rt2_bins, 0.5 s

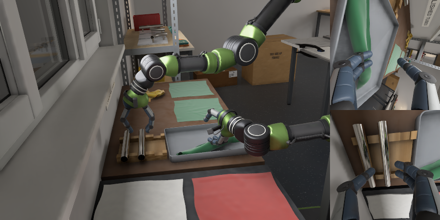R 740 -47 897, 0 0 -100, -100 0 0, 44, tips 0 -31 146, 12 29 147, -12 30 146. L 483 -12 885, 35 -77 -53, 22 -49 85, 55, tips 0 37 145, 12 -36 147, -12 -36 147. Base. Camera 673 917 1370, -3 -92 -39, -100 6 -7

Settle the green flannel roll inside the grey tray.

0 128 128 128 128 128 128 166 128 128 128 128 128 128 128 128 128 128 129 123 128 128 128 143 128 128 128 128 128 128 128 128 128 128 128 128
